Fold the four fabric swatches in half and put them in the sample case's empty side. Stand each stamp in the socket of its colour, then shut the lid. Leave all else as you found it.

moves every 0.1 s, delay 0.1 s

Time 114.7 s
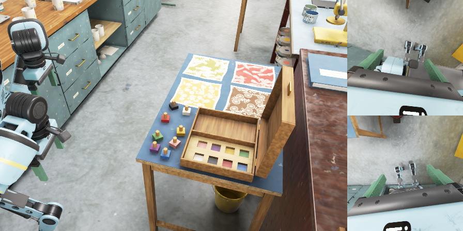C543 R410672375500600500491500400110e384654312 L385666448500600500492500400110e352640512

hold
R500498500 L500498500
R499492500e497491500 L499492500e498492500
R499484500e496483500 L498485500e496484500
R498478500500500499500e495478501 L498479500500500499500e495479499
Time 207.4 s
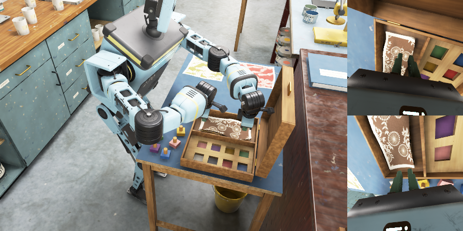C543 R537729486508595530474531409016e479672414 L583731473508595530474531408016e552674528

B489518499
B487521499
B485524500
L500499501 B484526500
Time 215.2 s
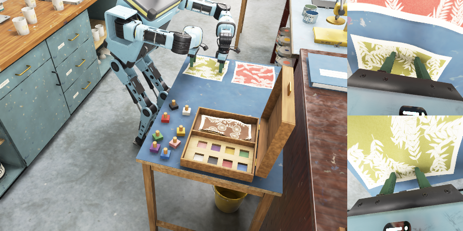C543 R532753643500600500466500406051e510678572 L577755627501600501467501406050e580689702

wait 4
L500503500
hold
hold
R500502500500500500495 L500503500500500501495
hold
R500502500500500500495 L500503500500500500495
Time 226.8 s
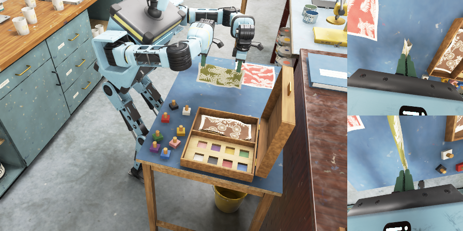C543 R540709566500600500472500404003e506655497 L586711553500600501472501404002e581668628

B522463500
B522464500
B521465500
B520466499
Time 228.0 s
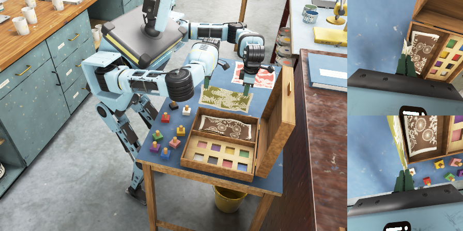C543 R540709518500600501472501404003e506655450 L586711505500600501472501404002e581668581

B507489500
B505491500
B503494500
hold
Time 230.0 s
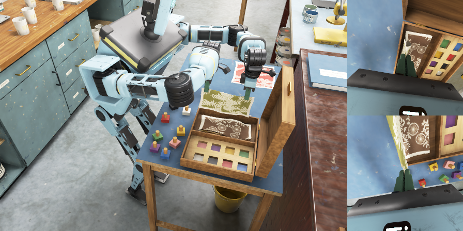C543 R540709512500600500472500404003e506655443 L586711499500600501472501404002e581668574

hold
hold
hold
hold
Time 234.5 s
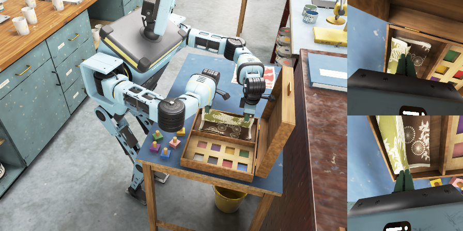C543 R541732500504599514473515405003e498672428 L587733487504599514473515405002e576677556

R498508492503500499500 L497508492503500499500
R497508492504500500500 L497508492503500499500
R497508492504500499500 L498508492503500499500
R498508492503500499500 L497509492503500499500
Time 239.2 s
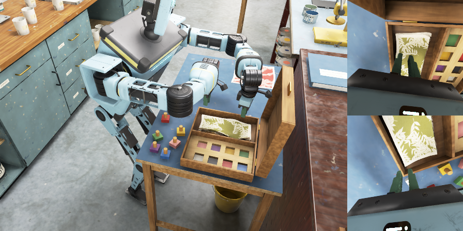C543 R542727513501600503454503411017e506665440 L584729492502600505454505411016e579676564

R503502521498502500500 L502502516497502501500
R502501511 L501501508
hold
hold
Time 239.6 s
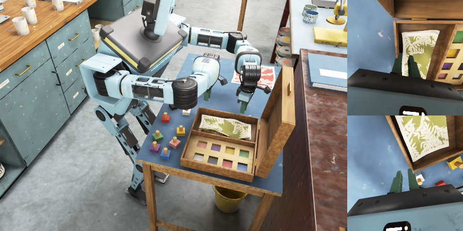C543 R543728521500600500452500412017e511665451 L585730498501600501452501413016e581677574

hold
hold
B499503501
B499508503
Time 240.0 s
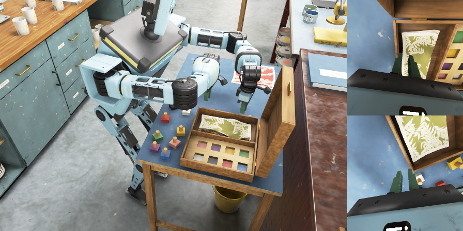C543 R543728521501600500452501412017e511665451 L585730498501600501452502412016e581677574

B498514505
B498519506
B497523508
B496527510
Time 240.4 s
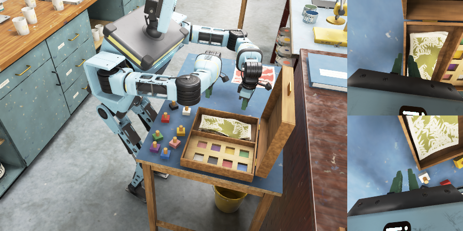C543 R546728528501600500453501412017e514665457 L588730506501600501453502412016e582677580

B496530511
B496533511
B495535512
B495536513
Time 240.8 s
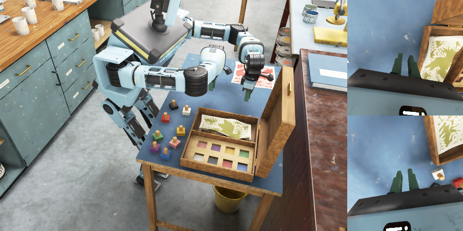C543 R552728544501600500456501410017e522665471 L595730523501600501456502410016e586677596

B495536513
B495535512
B495533512
B496530511
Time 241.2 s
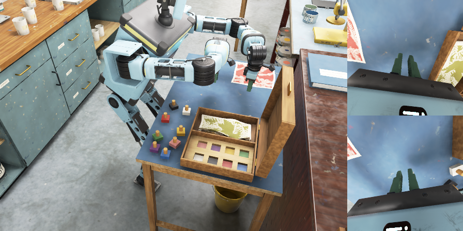C543 R558728562501600500460500408017e531665488 L601730543501600501460501409016e590677616

B496527510
B497523508
B498519507
B498514505
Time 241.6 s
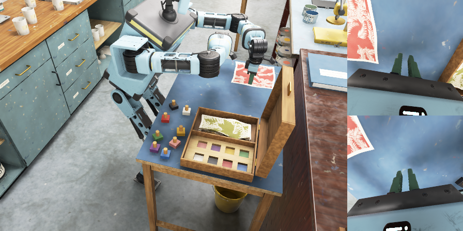C543 R562728576501600500462500407017e537665502 L606730558501600501462501407016e593677632

B499509503
R499500499
B500501501
B500501501
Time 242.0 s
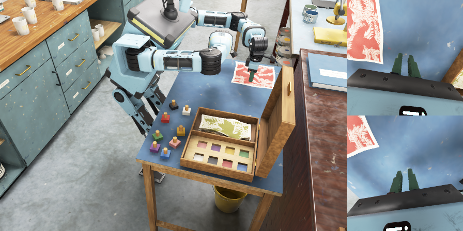C543 R563728580501600500463500407017e540665507 L607730562501600501463501407016e594677637

B499502501
B499503501
L500500501 B499505501
B500506501
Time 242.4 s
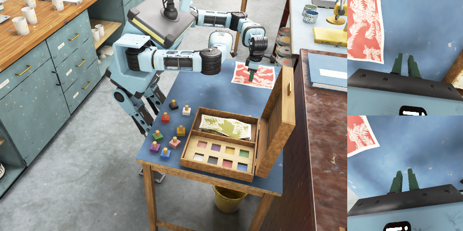C543 R563728581501600500463501407017e540665507 L607730564501600501463502407016e594677638

B500506502
B499506503
B499507503
B499508503
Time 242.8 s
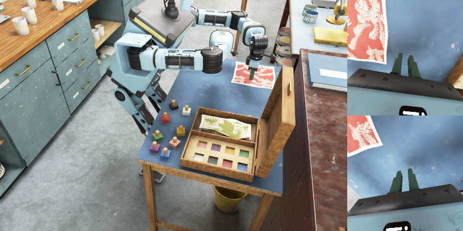C543 R564728584501600500464501407017e541665510 L608730567501600501464502407016e594677642

B499509503
B499509503
B499509503
B498510503
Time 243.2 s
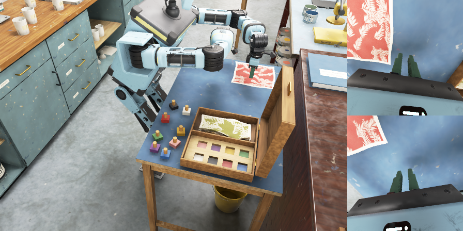C543 R565728589501600500465501406017e543665515 L610730572501600501465502406016e595677646

B498510504
B499510504
B499511504
B499511503
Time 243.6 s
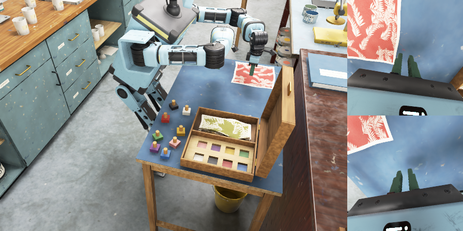C543 R566728594501600500466501406017e545665520 L611730578501600501466502406016e596677652

B499510504
B498510504
B498510504
B499510503
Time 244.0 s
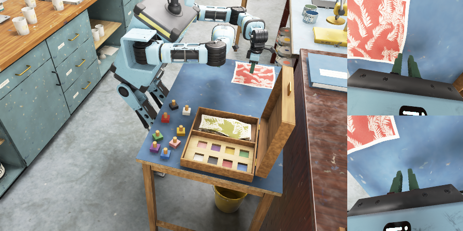C543 R568728600501600500467501406017e547665525 L613730584501600501467502406016e596677658

B499510503
B499510503
B499509503
B499508503
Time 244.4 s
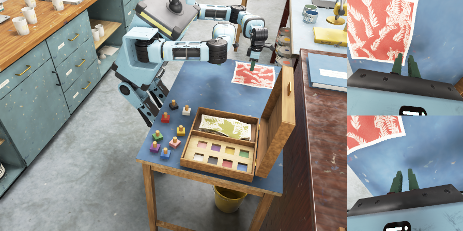C543 R569728605501600500468501405017e549665530 L614730590501600501468502405016e597677663

B499508503
B499507503
B499506502
B499505502
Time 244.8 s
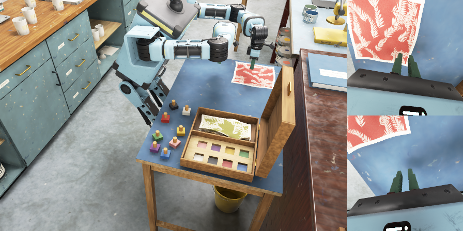C543 R570728609501600500469500405017e551665534 L615730594501600501469502405016e597677668

B499505502
B500504502
B500503501
B500502500
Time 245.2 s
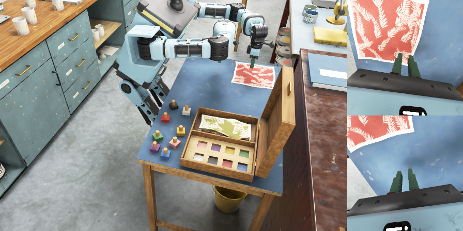C543 R570728611501600500469500405017e552665536 L616730597501600501469502405016e597677670

hold
hold
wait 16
B500499504
B502497517
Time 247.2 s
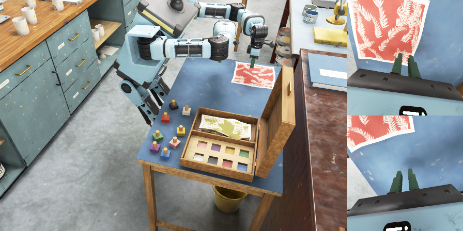C543 R570728612501600500469501405017e552665537 L616730597501600501469502405016e598677671

B504495533
B505494542
B504495539
B503497523
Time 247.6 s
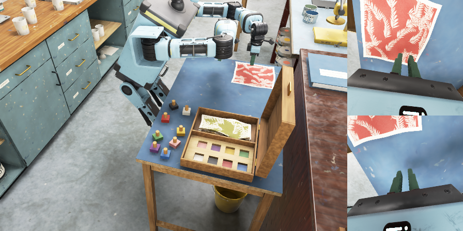C543 R571728617501600500477501403017e559665541 L617730607501600502477502403016e593677679

hold
hold
hold
hold
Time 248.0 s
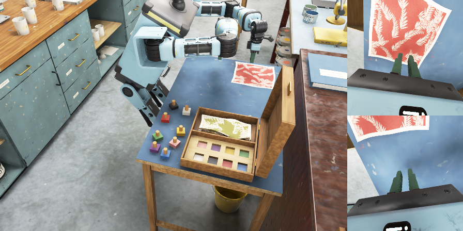C543 R571728620501600500481500402017e562665544 L618730611501600501481502402016e591677682

R501500500500500500534 L501500500500500500534
R505502500 L505502499
R510505500500501500500 L509505498500501500500
R515509500 L514509498
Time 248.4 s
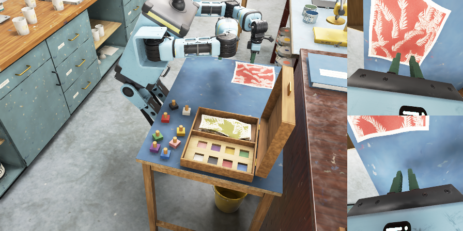C543 R572728620501600500481500402017e562666544 L619730611501600501481502402032e591678682

R519511499500502500500 L519511497500501500500
R522511499 L521511497500502500500
R522511500500502500500 L521511496
R521511500 L521511497499502500500
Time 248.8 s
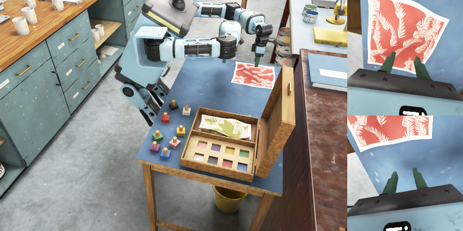C543 R581733620500600500479500402051e562670546 L628735610500600502479502402050e591680676

R522511500500501500500 L520512496
R522511499500502500500 L521512496500501500500
R521512499 L521511496500502500500
R522511500500502499500 L521511497
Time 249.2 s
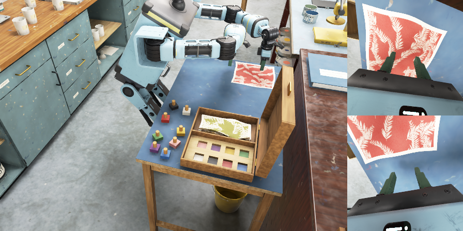C543 R589738620500600500476500403051e563672548 L636739609500600501477501403050e591681671

R522510500 L520511497500501499500
R519510500500501500500 L518510497500501499500
R516509500500501500500 L516509497500502500500
R513506500 L512507498
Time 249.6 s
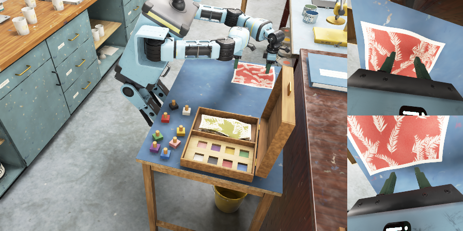C543 R599742620500600500474500403051e562676553 L644744608500600501474501403050e591683662

R509504500500501499500 L508505498
R504503500 L504502499
R501501500
R500500500500500500500 L501500500
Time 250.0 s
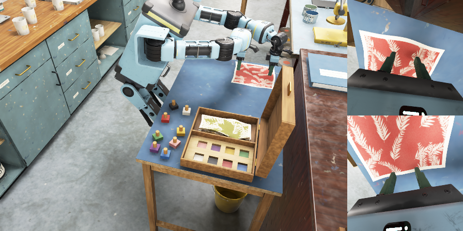C543 R603744620500600500473500404051e562678555 L648746607500600501473501404050e590683656

hold
L500500500
hold
R500502500 L500502500
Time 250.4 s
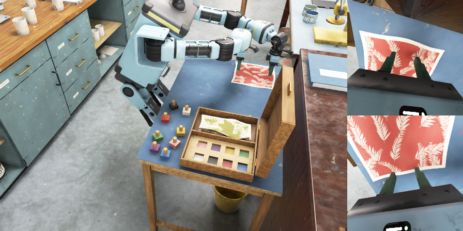C543 R603744620500600500473500404051e562678555 L648746607500600501473501404050e590683656

R500505500 L500506500
R500509500 L500510501
R500511500 L501511501
R500511500 L501511501499500499500
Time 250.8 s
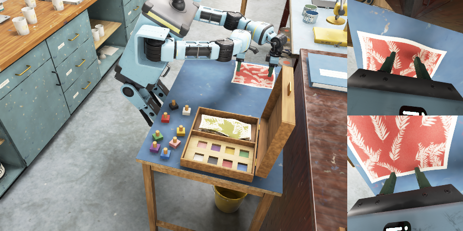C543 R603747620500600500473500404051e562679556 L648749607500600501473501404050e590685656

R500510500 L500510501
R500508500 L500508502500500500500
R500505500 L500505500
hold
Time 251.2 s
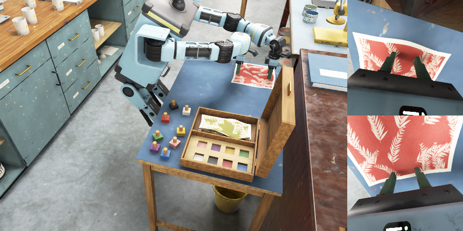C543 R603751620500600500473500404051e562681556 L649753608500600501473501404050e590687656

L500501500
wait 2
R500501500
R500502500 L500501500
R500503500 L500503500
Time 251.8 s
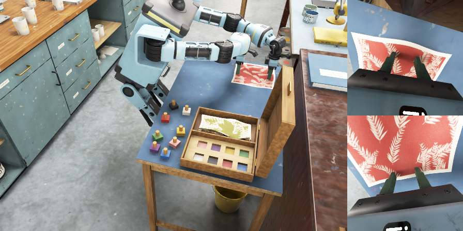C543 R603752620500600500473500404051e562682556 L649754608501600501473501404050e589687656

R500503500 L500504500
R500503500 L500503500
R500503500 L500503500
R500503500 L500504500
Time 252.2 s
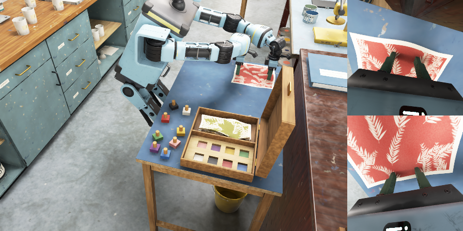C543 R603753620500600500473500404051e561682556 L649755608501600501473501404050e589688655

R500503500
hold
hold
R500504500
R500503500
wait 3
L500504500500500500500
hold
hold
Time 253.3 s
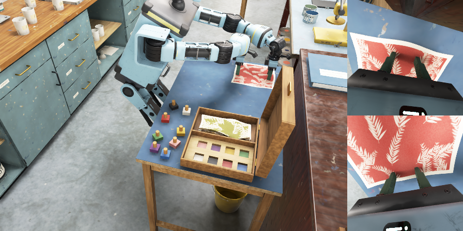C543 R603753620500600500473500404051e561683557 L649755608501600501473502404050e589688655

hold
L500503500
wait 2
R500503500500500501495 L500503500500500500495
L500504500
R500503500500500500495 L500504501500500500495
hold
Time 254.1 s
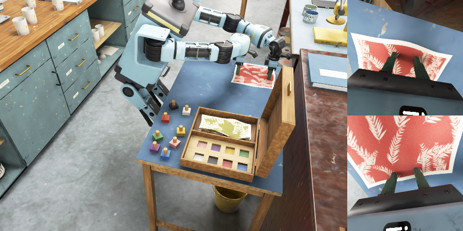C543 R603753620500600500473500404046e561683557 L649755608501600501473502404046e589688655

R500503500500500500495 L500504501501500501495
hold
R500503500500500500495 L500504500500500500495
hold
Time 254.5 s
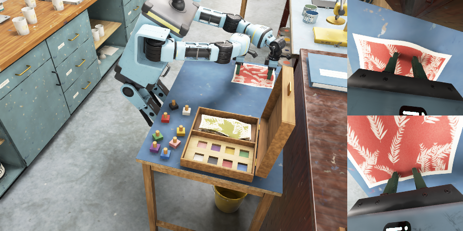C543 R603753620500600500473500404038e561683557 L649755608501600502473502404038e589688654

R500503500500500500495 L501504502500500500495
hold
R500504500500500501495 L500504501500500500495
R501503500
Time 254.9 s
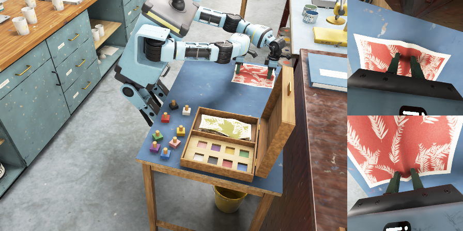C543 R602753620500600500473500404030e561683557 L649755608501600501473501404029e589688655

R501503500500500500495 L500504501501500500495
hold
R500503499500500500495 L500504500500500501495
hold
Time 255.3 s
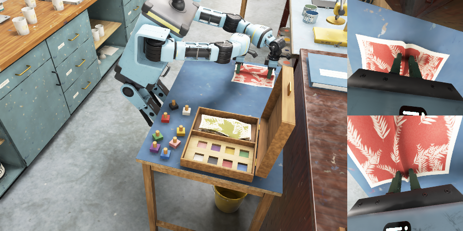C543 R603753620500600500473500404021e561683557 L648755608501600502473502404020e589688655

R500504500500500500495 L501504501500500500495
hold
R500503500500500500497 L501504501500500500497
hold
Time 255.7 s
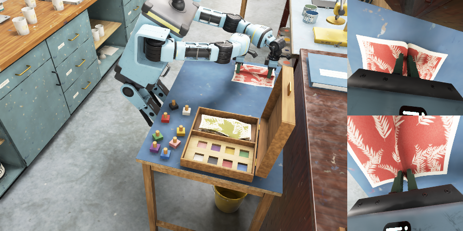C543 R603753620500600500473500404012e561683557 L648755607501600501473502404012e589688655

R500503500500500501497 L501504502501500500497
hold
R501503500500500500497 L500504501500500500497
hold
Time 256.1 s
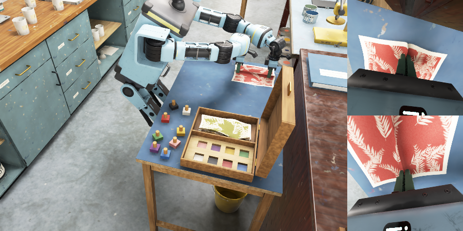C543 R602753620500600500473500404003e561683557 L649755608501600502473502404003e589688655

hold
R501504500500500500505 L500504501500500500505
R501503500
hold
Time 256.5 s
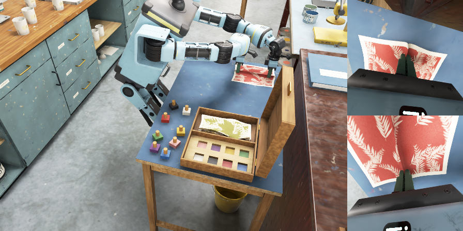C543 R602753620500600500473500404003e561683557 L649755608501600501473502404002e589688655

hold
hold
hold
hold
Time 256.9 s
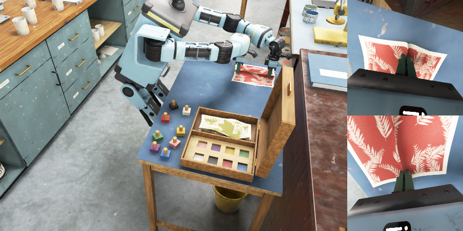C543 R602753620500600500473500404003e561683557 L649755608502600501473502404002e589688655

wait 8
R501499500 L500500501
R501494500 L500495501
R500487500 L501487500
R499482499 L500481500
R500480499 L500480500
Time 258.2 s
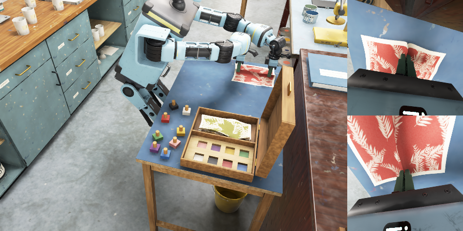C543 R603750620500600500473500404003e562681556 L649752608501600501473502404002e590686656

R501480500 L500481500
R500481500 L500480500
R500480500 L500480500
R500480500 L500480500
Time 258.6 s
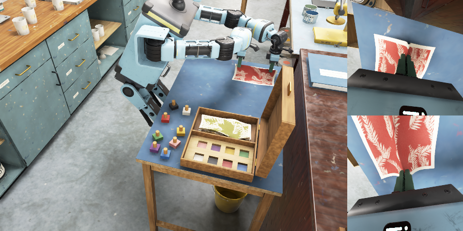C543 R603742620500600500473500404003e562676555 L649743608501600501473502404002e591682658

R500480500 L500479500
R500480500 L500480500
R500479500 L500480500
R500480500 L500480500
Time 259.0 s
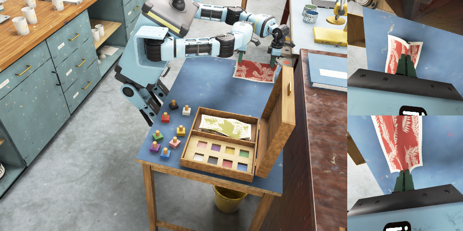C543 R603733620500600500473500404003e562671555 L649734608501600501473501404002e591677659

R500481500 L500481500
R499482500 L499482500501499501500
R497483499500499500500 L497483500501498501500
R493484497500497500500 L493484500500497500500
